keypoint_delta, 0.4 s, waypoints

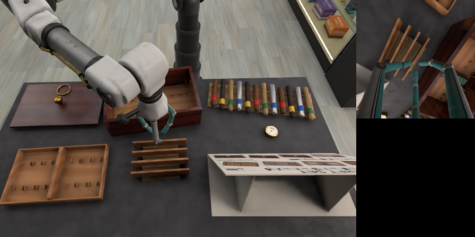R -73 600 316, 0 100 0, -8 0 100, 23, tips 0 -19 199, 15 9 198, -15 9 198. Base. Camera 1541, -2 85 53, 100 2 0

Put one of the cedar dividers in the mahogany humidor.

R500506501500499494501499506t500498500i503501501m497502501
